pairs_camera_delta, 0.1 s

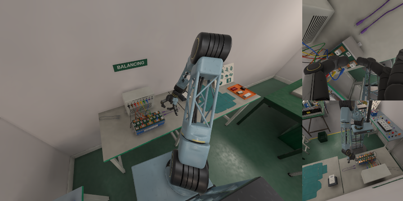R 151 79 1031, -34 69 63, 91 42 3, 18, tips 0 -22 157, 30 123 158, 0 20 160, -30 122 159. Camera 955, 0 -71 -71

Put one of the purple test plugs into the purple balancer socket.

position x=+2 y=-2 z=+31 rotation rx=-8.1 ry=+12.7 rz=+11.5 grip=-1 thumb thumb_x=+0 thumb_y=+1 thumb_z=+0 index index_x=+0 index_y=+2 index_z=-2 middle middle_x=+0 middle_y=+0 middle_z=+0 ring ring_x=+0 ring_y=+3 ring_z=-3
